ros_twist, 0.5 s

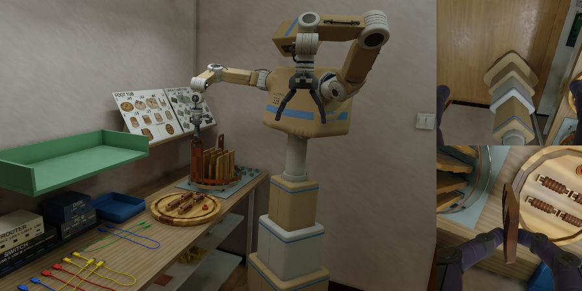R 405 -348 325, 1 1 -100, 50 87 1, 7, tips 0 -12 145, 0 12 146. L 335 401 561, 0 0 -100, 77 -64 0, 126, tips 0 75 146, 0 -74 147. Base. Camera 1037 1229 716, -42 -87 -24, -90 43 2

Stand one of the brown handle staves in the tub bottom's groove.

right_twist: {linear: {x: -0.005, y: 0.090, z: -0.088}, angular: {x: 0.01, y: -0.02, z: -0.62}}
right_gripper: {position: 0.000}
right_thumb: {thumb_x: 0.000, thumb_y: 0.000, thumb_z: 0.000}
right_index: {index_x: 0.000, index_y: 0.000, index_z: 0.000}
left_twist: {linear: {x: 0.000, y: 0.002, z: -0.001}, angular: {x: 0.00, y: 0.00, z: 0.00}}
left_gripper: {position: 0.126}
left_thumb: {thumb_x: 0.000, thumb_y: 0.000, thumb_z: 0.000}
left_index: {index_x: 0.000, index_y: 0.000, index_z: 0.000}
cmd_vel: {linear: {x: 0.000, y: 0.000}, angular: {z: 0.000}}
